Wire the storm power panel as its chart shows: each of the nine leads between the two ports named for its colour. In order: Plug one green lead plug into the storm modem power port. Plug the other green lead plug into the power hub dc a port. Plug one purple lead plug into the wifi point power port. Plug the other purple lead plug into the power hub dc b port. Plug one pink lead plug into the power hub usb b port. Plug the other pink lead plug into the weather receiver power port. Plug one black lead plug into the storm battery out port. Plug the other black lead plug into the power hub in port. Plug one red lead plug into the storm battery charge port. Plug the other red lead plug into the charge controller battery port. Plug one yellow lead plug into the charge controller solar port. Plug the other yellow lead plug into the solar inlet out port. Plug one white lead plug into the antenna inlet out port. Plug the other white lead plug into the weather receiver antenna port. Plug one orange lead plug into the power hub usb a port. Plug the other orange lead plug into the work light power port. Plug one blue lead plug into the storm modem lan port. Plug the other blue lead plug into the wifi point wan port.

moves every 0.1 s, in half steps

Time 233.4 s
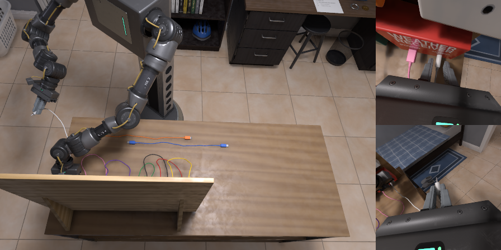C562 R343767394456557431415500553012e325747496 L386804316500581442400500501026e453741381

L506462532494512500500
L509442552492518500500
L514430567487526502500
L516428574483532504500
L521434578480534504500
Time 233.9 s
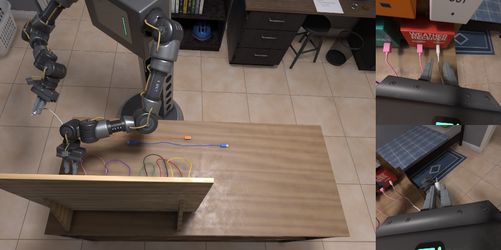C562 R344767394456557431415500553012e325746496 L389787332484574435403499524026e471750381

L522436583480538504500
L522440583480538507500
L525440582482538508500
L522446574485534508500
L516454563488528508500
